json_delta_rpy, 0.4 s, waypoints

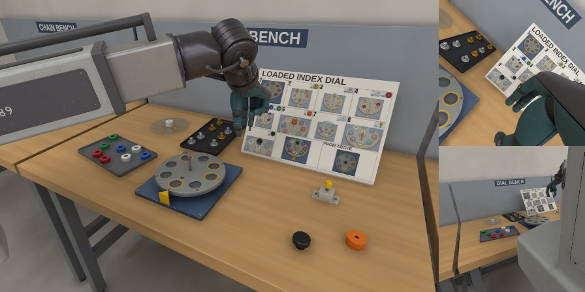R 574 -337 216, -1 0 -100, 99 11 -1, 42, tips 15 16 122, 24 74 123, 6 72 123, -8 31 78, -19 32 71. Base. Camera 41 -588 494, 74 45 -50, 50 -86 -3

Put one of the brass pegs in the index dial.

{"arm": {"position": {"x": 90.9, "y": 77.2, "z": -48.1}, "rotation": {"roll": 0.1, "pitch": -0.4, "yaw": 4.3}, "grip": 0.27, "thumb": {"thumb_x": 0.1, "thumb_y": 10.7, "thumb_z": 0.1}, "index": {"index_x": 0.0, "index_y": -7.7, "index_z": 0.0}, "middle": {"middle_x": 0.0, "middle_y": -5.7, "middle_z": 0.0}, "ring": {"ring_x": -0.1, "ring_y": -0.1, "ring_z": -0.3}, "little": {"little_x": 0.7, "little_y": 0.1, "little_z": -0.1}}, "base": {"forward": 0.1, "left": 0.0, "turn_left": 0.0}}
